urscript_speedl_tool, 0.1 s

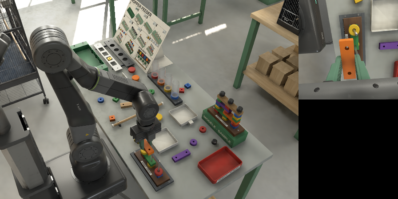R -2 970 708, 0 100 1, 85 0 52, 25. Base. Camera 1143, 1 71 70, 100 -1 0

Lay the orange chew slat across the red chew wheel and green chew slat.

speedl(in_tool([-0.004, 0.000, 0.033, 0.00, 0.00, 0.00]), a=5)
rq_move(255)
set_base([0.000, 0.000, 0.00])
